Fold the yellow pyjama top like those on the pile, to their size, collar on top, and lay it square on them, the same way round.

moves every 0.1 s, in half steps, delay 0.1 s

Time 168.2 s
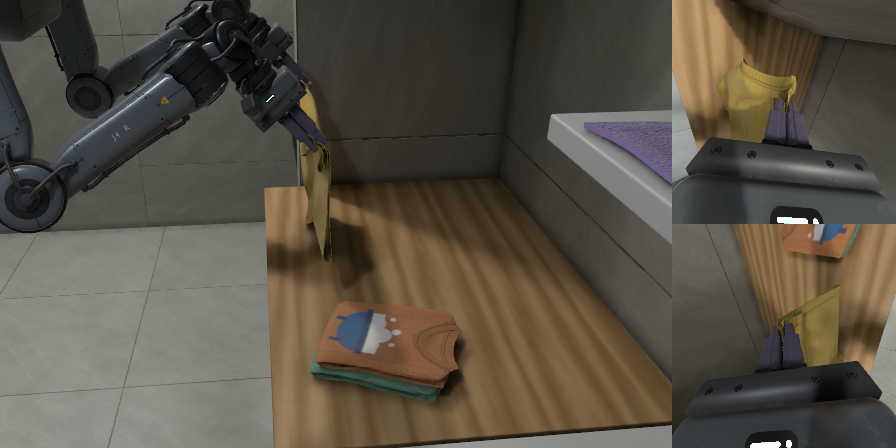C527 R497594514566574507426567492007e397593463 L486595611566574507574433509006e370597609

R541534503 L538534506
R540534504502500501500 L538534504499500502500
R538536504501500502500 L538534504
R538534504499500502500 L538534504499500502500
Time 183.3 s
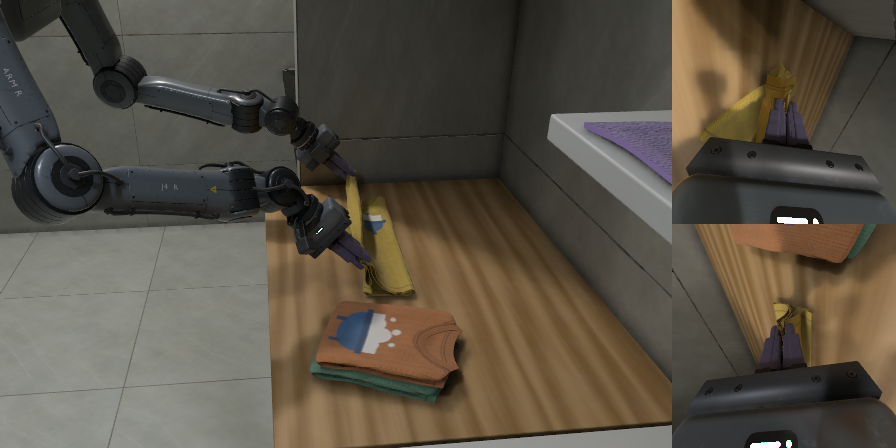C527 R516651516572569509432573492007e410587457 L511650614572569508569428507006e383594615

R474524497500500494500 L473526499500500494500
R474524497500500492500 L471526499502500492500
R474524497500500492500 L472524497502500492500
R474522495500502492500 L472524497500500494500
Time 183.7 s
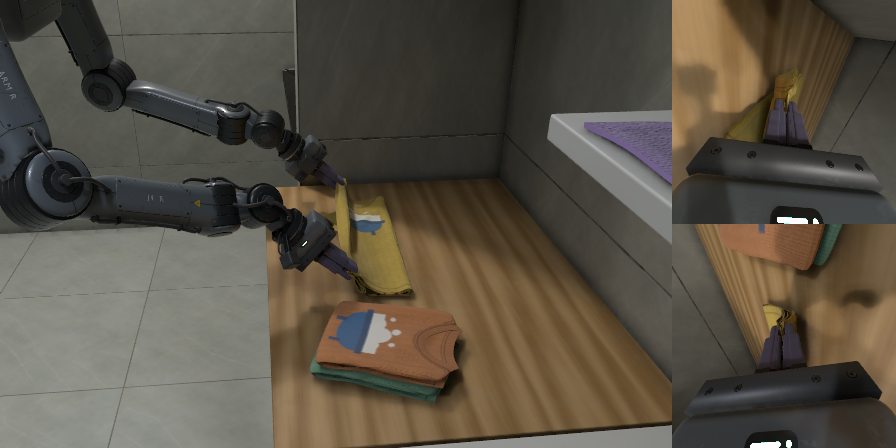C527 R510657516576565509436576492007e406588456 L504656613575565509565424507006e377595615

R474520497502502492500 L474524497500500494500
R473520499502500494500 L473522499502500492500e473506491
R474518495500500494500 L473520499502500492500
R478514496500500494500 L476516496
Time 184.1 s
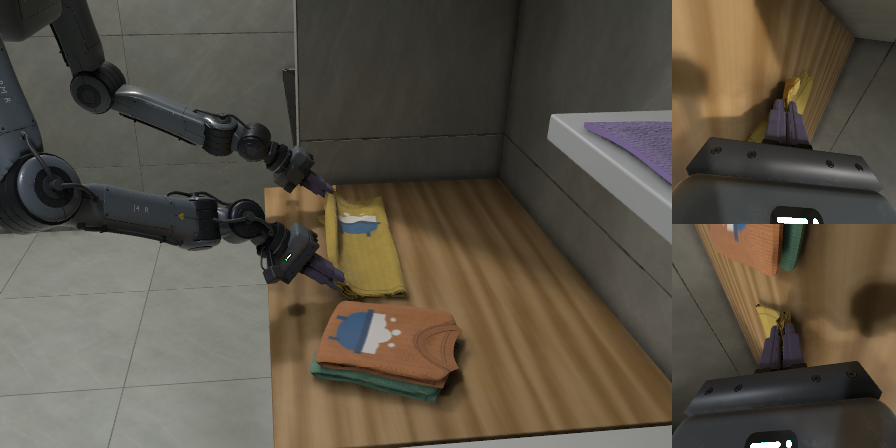C527 R504661515579560509440580493007e402590455 L498661613578561509561421506006e371597615

R480510499 L480512499501498496500
R486506498501500498500 L485510500502498494500
R488506497501500498500 L488510499499500496500
R490506499501500498500 L490506499
